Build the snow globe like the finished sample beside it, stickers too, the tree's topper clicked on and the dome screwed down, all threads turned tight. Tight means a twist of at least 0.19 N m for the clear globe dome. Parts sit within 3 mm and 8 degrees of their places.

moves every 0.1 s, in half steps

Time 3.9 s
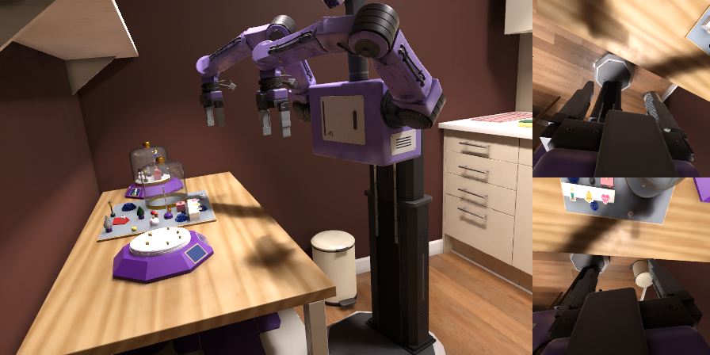C514 R443541627500600500449500586094e513466585 L500543530500600500449500586094e557483468

R500500500500500500460
R500498500500500500460 L502500496
R500498500500500500464 L505500490500496500500
R496498498 L512500479500492500500
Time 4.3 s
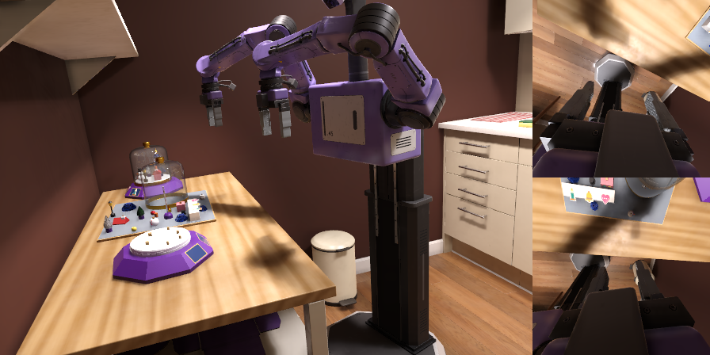C514 R443541627500600500449500586051e513466586 L501543529500600500448500585094e558483468

R491502493500502500500 L519500468500488500500
R477516484500506500500 L528502454500484500500
R462534472500510500500 L535502441500478500500
R447558463500512500500 L541504429500474500500
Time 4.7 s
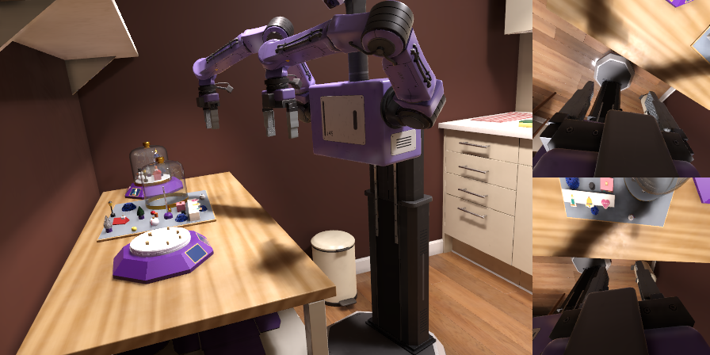C514 R439544624500600500452500588051e511467585 L505543522500600500440500580094e563484463

R436580456500514500500 L545504420500470500500
R428594451500516500500e427544481 L550504414500468498500
R426602451500516502500e423552481 L554504409500466498500
R426606451500518502500e423560483 L557502403500464498500
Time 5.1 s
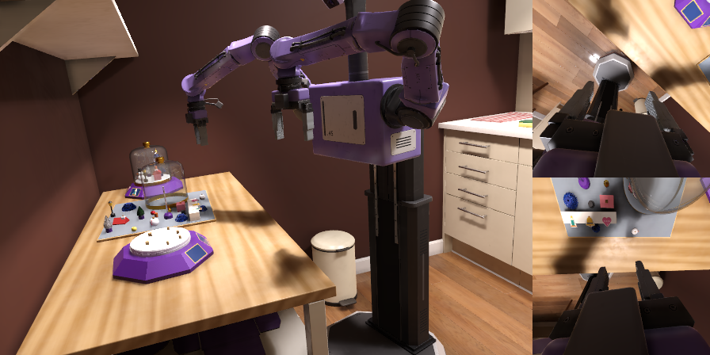C514 R428559616501600500459500591051e500473583 L513544508500600501426499568094e575486453

R426608449500518502500e425564487 L559502399498464500500
R426608451500518502500e427570489 L561504399498462500500
R426610451500516502500e428574492 L561504401498464500500
R428610453500516502500e430580494 L559504403500464498500
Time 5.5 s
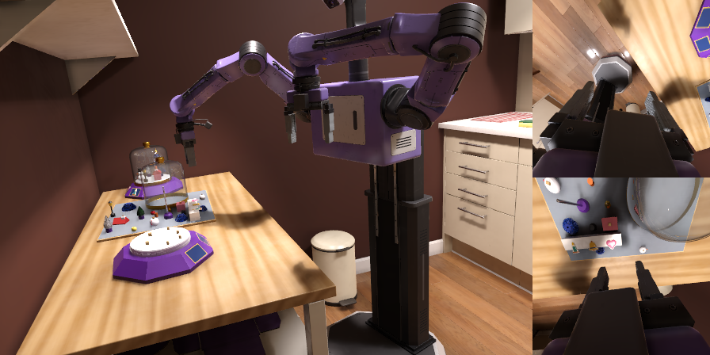C514 R416576608501600500468500595051e488484581 L523545491499600500414499551094e591491446

R430610453500516502500e434584496 L555504407500464498500
R436606456500514502500e442584499 L552504412500466498500
R445600463500512502500e450580501 L548502418498470498500
R458584472500510502500e462568503 L543502430498474498500
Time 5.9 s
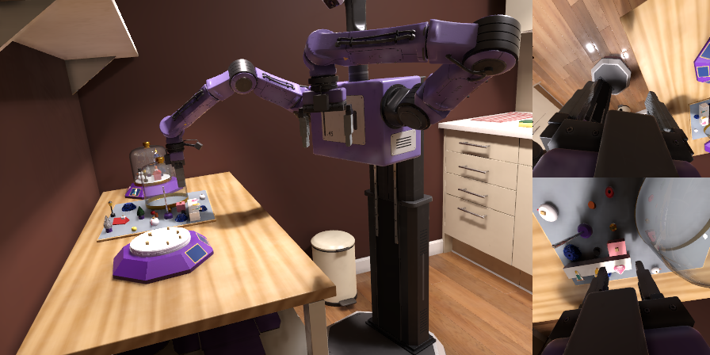C514 R406591602501600500475500597051e477498581 L530545478499600501407499536094e606498442

R472564481e474552502 L536502439498478500500
R483542488e484534501 L528502452498482500500
R492524495 L521500466498488500500
L514500477498492498500
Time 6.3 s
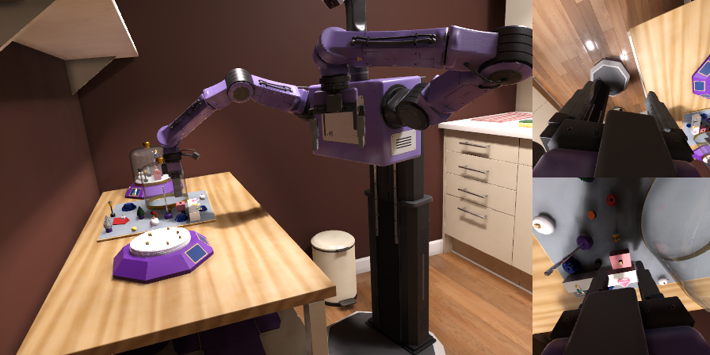C514 R403600600500600500478500598051e474505581 L535545470499600500403499526094e613504441

hold
R498502500
L500500500500500500500
R500500500
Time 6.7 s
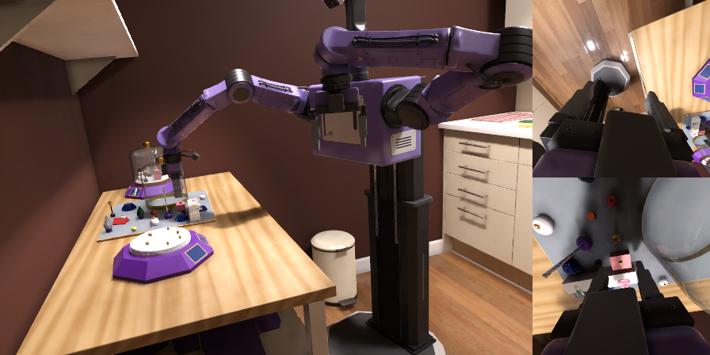C514 R403601600500600500478500597051e474505581 L536545469500600500403500524094e614504441

L500500500
hold
R500502500
R500508500
R500522500
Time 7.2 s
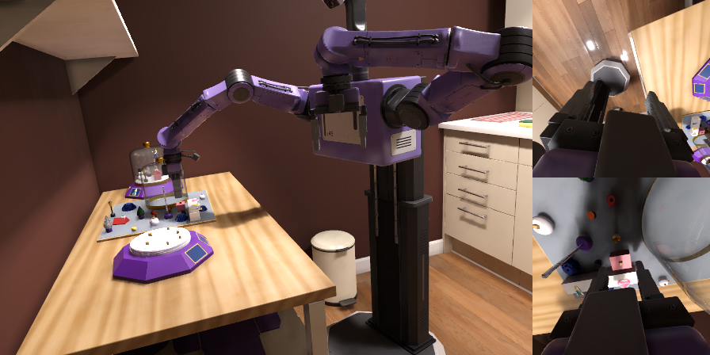C514 R403601600500600500478500597051e474505581 L536545468500600500403500524094e614504441

R502536500
R502552498
R502562498498498500500
R500558498
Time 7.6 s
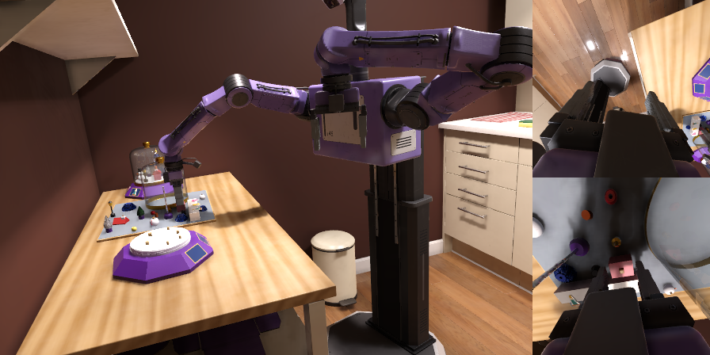C514 R403610599500600500477500597051e472509582 L536545468500600500403500524094e614504441

R500548500
R500530500
R502518500
hold
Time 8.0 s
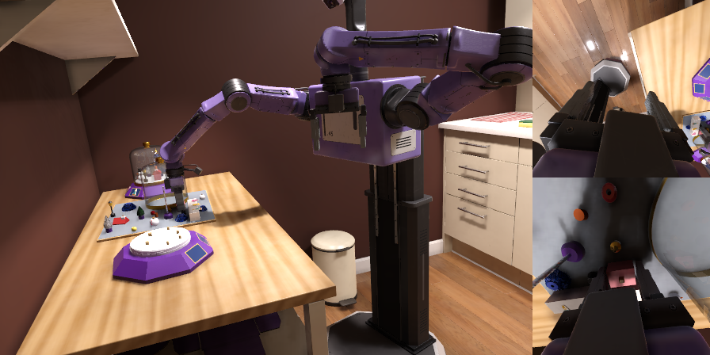C514 R403615600500600499477501597051e470513583 L536545468500600500403500524094e614504441

hold
hold
R500500500500500500460
R500500500500500500460
R500500500500500500460
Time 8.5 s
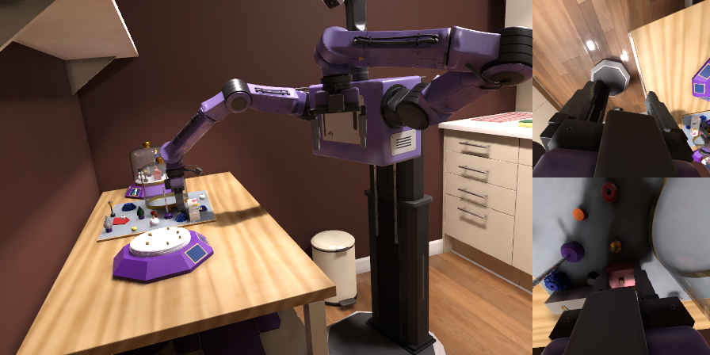C514 R403615599500600499477501597042e470513583 L536545468500600500403500524094e614504441

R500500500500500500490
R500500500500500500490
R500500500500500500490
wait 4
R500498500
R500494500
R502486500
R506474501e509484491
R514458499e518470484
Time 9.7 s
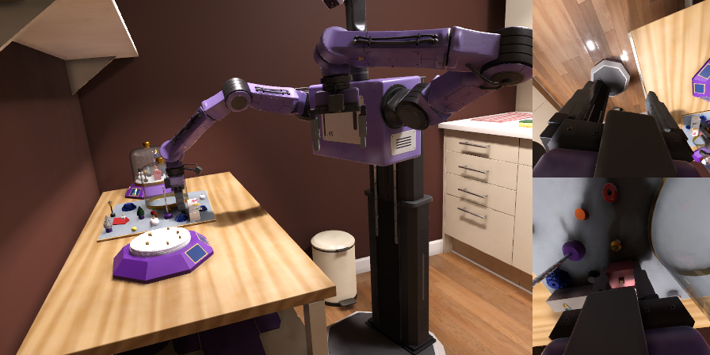C514 R403613600500600499477501597041e471512582 L536545468500600500403500524094e614504441

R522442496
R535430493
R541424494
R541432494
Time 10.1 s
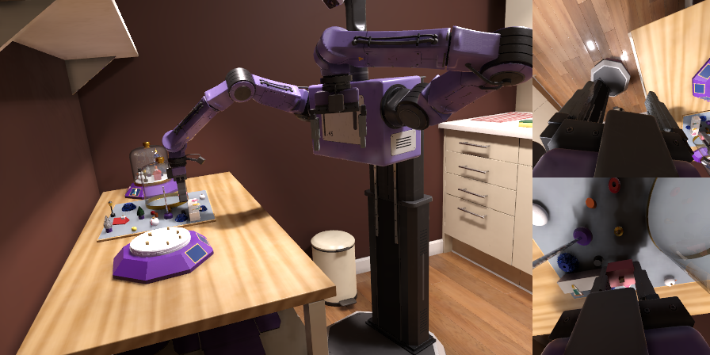C514 R408603599499600499477500597042e476503579 L536545468500600500403500524094e614504441

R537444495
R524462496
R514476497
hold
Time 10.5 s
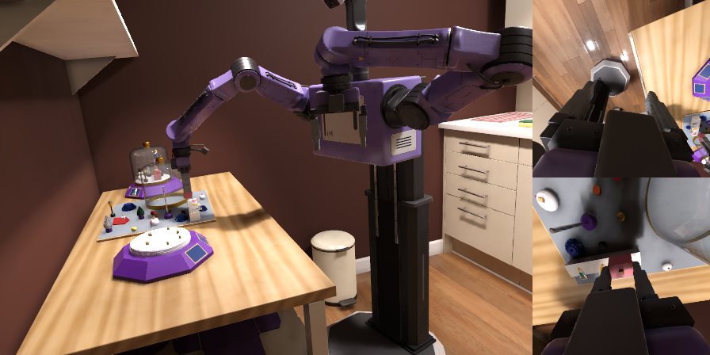C514 R412595598500600499477501597041e481496577 L536545468500600500403500524094e614504441

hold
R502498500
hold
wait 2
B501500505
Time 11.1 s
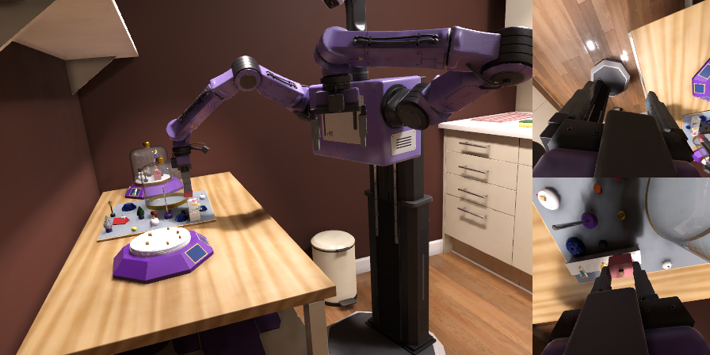C514 R413595598500600499477501597041e481496577 L536545468500600500403500524094e614504441

B503500518
R500500498 B505500537
R501500494502500500500 L502500496 B507500552
B508500559
